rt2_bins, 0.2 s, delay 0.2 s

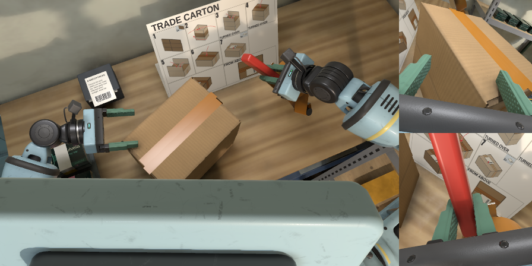R 525 -416 234, 68 27 -68, 62 -71 34, 22. L 523 -11 212, -21 -95 -22, -97 17 18, 92. Base. Camera 181 -77 967, 32 -12 -94, -38 -93 -1

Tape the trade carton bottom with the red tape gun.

0 103 110 92 99 165 155 255 128 128 128 128 128 128 42 128 128 128
